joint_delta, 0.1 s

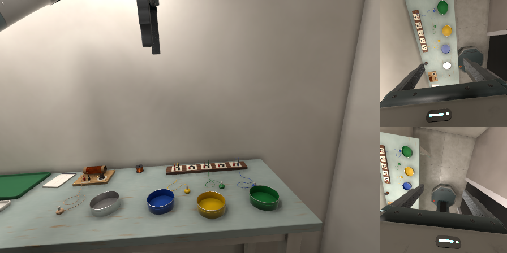R joints 116 0 -83 65 -68 106 -110, 596 89 504, 0 0 -100, 0 -100 0, 128. L joints -1 123 18 107 126 -95 24, 424 486 493, 0 0 -100, 0 -100 0, 128. Torso joints 752. Camera 500 -37 405, 2 96 -27, 100 -4 -6

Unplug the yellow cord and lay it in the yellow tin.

L522485474504484503506500
